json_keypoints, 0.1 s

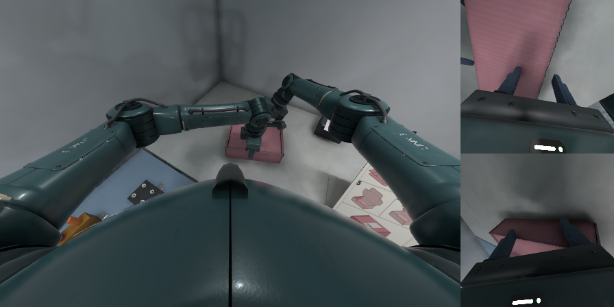R 606 -138 56, -10 44 -89, -12 -90 -43, 90. L 463 -84 79, 17 -3 -98, -98 13 -17, 63. Base. Head 0 56. Camera 100 0 568, 56 0 -83, 0 -100 0
{"right": {"points": [618.4, -190.7, 163.5, 613.1, -88.9, 79.7, 599.6, -187.3, 32.9]}, "left": {"points": [443.1, -79.8, 197.1, 423.0, -78.6, 71.8, 503.9, -89.2, 86.1]}, "base": [0.0, 0.0, 0.000], "head": [0.000, 0.977]}

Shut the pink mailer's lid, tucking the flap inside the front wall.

{"right": {"points": [618.5, -190.8, 163.7, 613.2, -89.0, 79.9, 599.7, -187.3, 33.1]}, "left": {"points": [442.7, -80.6, 192.8, 422.1, -78.6, 67.6, 502.6, -89.4, 81.3]}, "base": [0.0, -0.1, 0.000]}
